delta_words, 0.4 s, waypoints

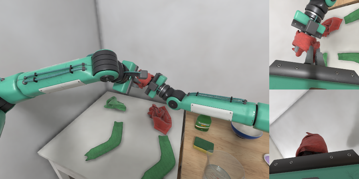R 26 248 572, -76 -34 56, -46 88 -9, 4. L 10 253 481, 45 62 65, -35 78 -51, 6. Base. Head 12 30. Camera 1402, 0 50 86, 100 0 0

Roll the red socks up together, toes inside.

R tipnear 6 ccw 2 tipleft 4 open 1 L left 4 down 2 away 8 tipaway 1 cw 1 tipright 1 close 1 B500500500 E500501
